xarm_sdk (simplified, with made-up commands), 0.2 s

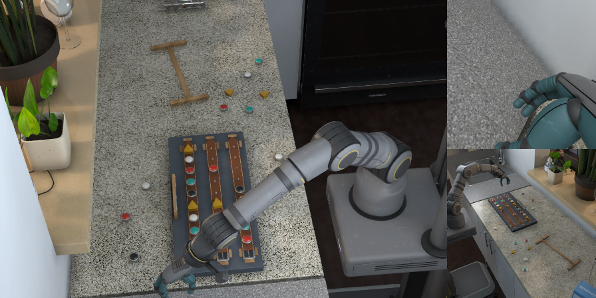R 590 273 60, 0 0 -100, 99 10 0, 43, tips 13 11 104, 20 67 105, 5 67 105. Base. Camera 512 1194 1481, -3 -69 -72, -100 7 -3
arm.set_servo_cartesian([589.5, 272.5, 60.3, -179.8, 0.0, 95.8])
arm.set_gripper_position(454)
arm.move_thumb(13.0, 11.4, 104.2)
arm.move_index(20.5, 67.3, 105.1)
arm.move_middle(5.5, 66.8, 104.8)
base.move(0.0, 0.0, 0.0)

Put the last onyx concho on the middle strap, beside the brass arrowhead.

arm.set_servo_cartesian([629.4, 217.9, 51.4, -180.0, -0.1, 97.6])
arm.move_thumb(13.2, 11.1, 104.2)
arm.move_index(20.4, 67.5, 105.1)
arm.move_middle(5.5, 66.8, 104.7)
